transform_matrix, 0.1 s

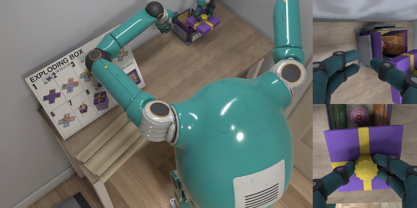R 589 -182 931, -1 -3 -100, 36 -93 2, 23, tips 0 -20 145, 12 19 146, -12 20 147. L 610 -33 919, 36 -46 -81, 12 -84 53, 15, tips 0 17 145, 12 -16 147, -12 -16 147. Base. Camera -392 416 2021, 49 -18 -85, -36 -93 0
right matrix: 0.932 0.363 -0.014 0.589 0.363 -0.932 -0.027 -0.182 -0.023 0.020 -1.000 0.931; gripper: 0.023; thumb: 0.000 -0.020 0.145; index: 0.012 0.019 0.146; middle: -0.012 0.020 0.147
left matrix: 0.924 0.118 0.365 0.610 0.290 -0.837 -0.464 -0.033 0.251 0.534 -0.807 0.919; gripper: 0.015; thumb: 0.000 0.017 0.145; index: 0.012 -0.016 0.147; middle: -0.012 -0.016 0.147
base: 0.000 0.000 0.000

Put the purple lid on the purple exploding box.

right matrix: 0.948 0.317 -0.008 0.627 0.317 -0.948 -0.029 -0.162 -0.016 0.025 -1.000 0.931; gripper: 0.008; thumb: 0.000 -0.004 0.139; index: 0.012 0.008 0.143; middle: -0.012 0.007 0.142
left matrix: 0.924 0.117 0.365 0.610 0.289 -0.838 -0.463 -0.033 0.251 0.534 -0.808 0.919; gripper: 0.016
